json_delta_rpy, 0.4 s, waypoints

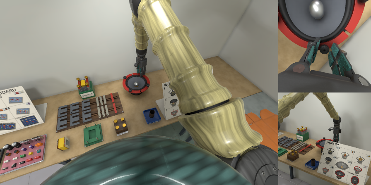R 858 -299 133, 0 0 -100, 95 33 0, 37. Base. Head -19 52. Camera 122 -25 847, 58 -20 -79, -33 -94 0

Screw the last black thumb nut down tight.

{"arm": {"position": {"x": 0.4, "y": -0.1, "z": 0.7}, "rotation": {"roll": -0.1, "pitch": 0.0, "yaw": 50.8}}}
